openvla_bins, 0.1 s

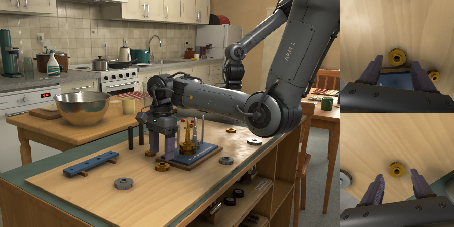R 266 24 1356, -2 97 25, -42 -24 88, 58. L -27 122 969, -1 97 25, -64 -20 74, 63. Base. Camera 425, 1 -97 -25

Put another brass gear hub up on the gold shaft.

128 128 128 128 128 128 158 128 134 130 128 128 128 172 128 128 128
